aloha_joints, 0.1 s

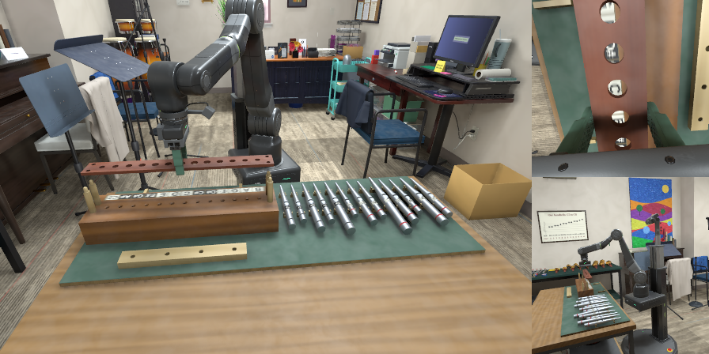R joints 36 32 70 0 78 67, 445 -367 180, -1 0 -100, 97 -23 -1, 58. Torso joints 359. Base. Camera 1206 -390 541, -83 28 -48, 33 95 0
[0.637, 0.562, 1.226, -0.003, 1.357, 1.163, 0.52, 0.359, 0.000, 0.000, 0.000]

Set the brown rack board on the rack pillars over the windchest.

[0.616, 0.621, 1.142, -0.001, 1.376, 1.183, 0.42, 0.359, 0.000, 0.000, 0.000]
